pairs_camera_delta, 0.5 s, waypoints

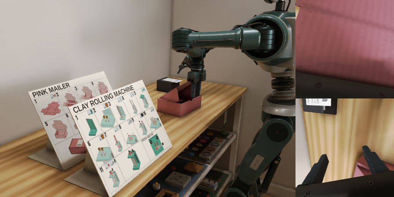R 222 -137 1854, -43 71 56, 84 54 -5, 72. L 247 -25 1609, -2 95 30, 61 -22 76, 40. Base. Camera 570, 2 -95 -30

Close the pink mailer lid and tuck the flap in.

R: position x=-91 y=+60 z=-38 rotation rx=+11.4 ry=-35.8 rz=-33.7 grip=+28 | L: position x=+0 y=+0 z=+0 rotation rx=+0.0 ry=+0.0 rz=+0.0 | base forward=+0 left=+0 turn_left=+0.0
